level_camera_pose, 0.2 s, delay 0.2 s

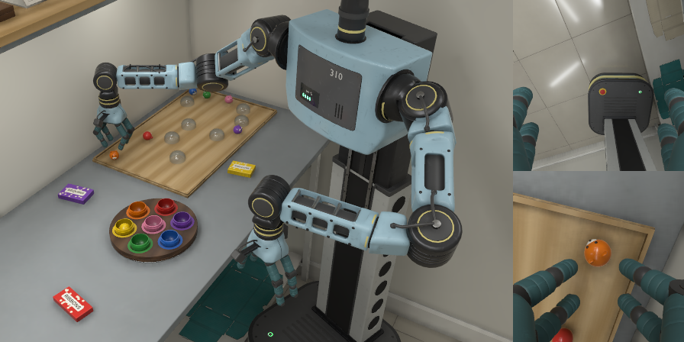R -419 991 1487, 0 100 0, -96 0 26, 35, tips 18 -26 131, 19 26 131, -19 26 131, -19 -26 131. L 38 916 858, 0 100 0, -64 0 77, 112, tips 19 66 131, 19 -66 131, -19 -66 131, -19 66 131. Base. Camera 1051, 1 59 80, 100 -2 0
R395748622500600500404500526035t500500500i500500500m500500500r500500500 L510729464500600500436500577112t500500500i500500500m500500500r500500500 B500500500

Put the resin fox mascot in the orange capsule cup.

R395753622500600500404500527035
